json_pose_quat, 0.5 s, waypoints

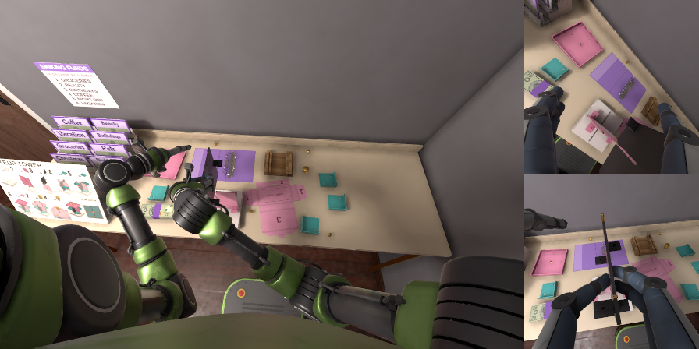R 438 221 361, 73 -9 -68, -7 -100 6, 0, tips 0 -8 144, 12 7 147, -12 7 146. L 518 358 340, 55 1 -83, 55 -76 35, 126, tips 0 75 145, 12 -74 147, -12 -74 147. Base. Camera 99 7 1006, 50 3 -87, 7 -100 0
{"right": {"position": [0.438, 0.221, 0.361], "rotation": [0.042, 0.916, -0.021, 0.398], "gripper": 0.000, "thumb": [0.000, -0.008, 0.144], "index": [0.012, 0.007, 0.147], "middle": [-0.012, 0.007, 0.146]}, "left": {"position": [0.518, 0.358, 0.340], "rotation": [0.096, 0.897, 0.333, 0.272], "gripper": 0.126, "thumb": [0.000, 0.075, 0.145], "index": [0.012, -0.074, 0.147], "middle": [-0.012, -0.074, 0.147]}, "base": [0.000, 0.000, 0.000]}

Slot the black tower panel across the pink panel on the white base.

{"right": {"position": [0.438, 0.221, 0.261], "rotation": [0.040, 0.917, -0.023, 0.395], "thumb": [0.000, 0.014, 0.132], "index": [0.012, -0.014, 0.135], "middle": [-0.012, -0.013, 0.135]}}
